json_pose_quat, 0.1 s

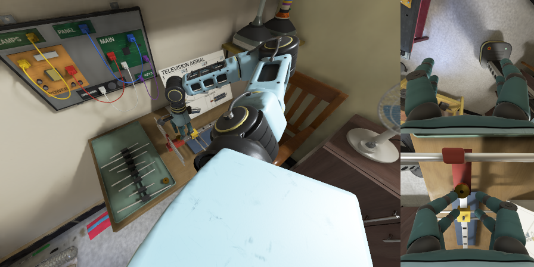R 316 -400 920, 0 1 -100, 86 -50 -1, 30, tips 18 -24 131, 19 22 131, -19 22 131, -19 -22 131. L 303 439 1113, 0 0 -100, 0 -100 0, 112, tips 19 66 131, 19 -66 131, -19 -66 131, -19 66 131. Base. Head -66 52. Camera 80 -69 1417, 25 -56 -79, -91 -41 0
{"right": {"position": [0.316, -0.400, 0.920], "rotation": [0.005, -0.867, -0.498, 0.000], "gripper": 0.030, "thumb": [0.018, -0.024, 0.131], "index": [0.019, 0.022, 0.131], "middle": [-0.019, 0.022, 0.131], "ring": [-0.019, -0.022, 0.131]}, "left": {"position": [0.303, 0.439, 1.113], "rotation": [0.000, 1.000, 0.000, 0.000], "gripper": 0.112, "thumb": [0.019, 0.066, 0.131], "index": [0.019, -0.066, 0.131], "middle": [-0.019, -0.066, 0.131], "ring": [-0.019, 0.066, 0.131]}, "base": [0.000, 0.000, 0.000], "head": [-1.153, 0.907]}

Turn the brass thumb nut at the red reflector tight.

{"right": {"position": [0.331, -0.382, 0.924], "rotation": [0.003, -0.868, -0.497, -0.002], "gripper": 0.028, "thumb": [0.019, -0.022, 0.131], "index": [0.019, 0.021, 0.131], "ring": [-0.019, -0.023, 0.131]}, "left": {"position": [0.303, 0.440, 1.112]}, "base": [0.000, 0.000, 0.001]}
